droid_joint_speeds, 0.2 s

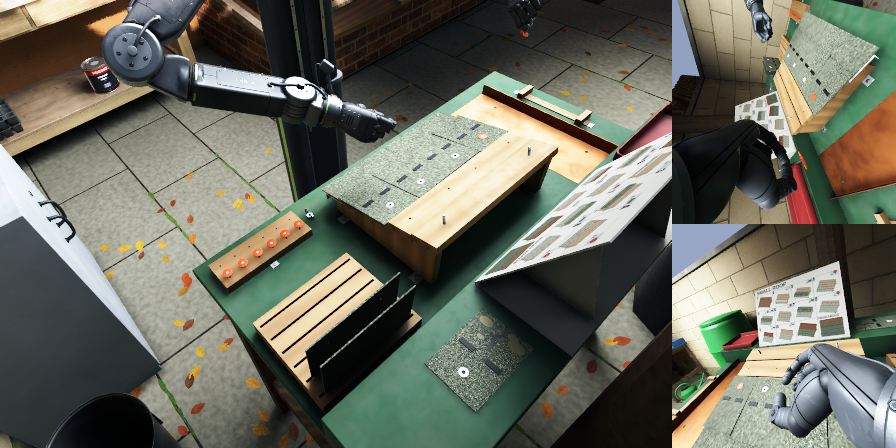R joints 10 68 -63 126 -41 -12 154, 344 -108 1039, 0 85 -52, 100 0 1, 5, tips 14 27 91, 15 52 92, 5 36 62, -9 34 55, -18 33 50. L joints 24 101 -68 132 -25 -10 44, 381 330 1085, 61 22 -77, -34 94 -1, 0, tips 15 -33 91, 17 -43 92, 5 -37 53, -8 -36 47, -19 -35 43. Torso joints 926. Base. Camera 899 -661 1625, -53 37 -76, 64 76 -8

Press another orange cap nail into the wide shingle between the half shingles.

[0.11, -0.07, -0.12, -0.04, 0.12, -0.02, -0.07, 0.85, 0.000, -0.030, 0.005, -0.005, 0.030, 0.000, 0.000, 0.000, 0.000, 0.000, 0.000, 0.000, 0.000, 0.000, 0.000, -0.57, -0.07, 0.59, 0.10, 0.74, -0.22, -0.42, 1.00, 0.000, 0.000, 0.000, 0.000, 0.000, 0.000, 0.000, 0.000, 0.000, 0.000, 0.000, 0.000, 0.000, 0.000, 0.000, 0.000, 0.000, 0.000, 0.00]
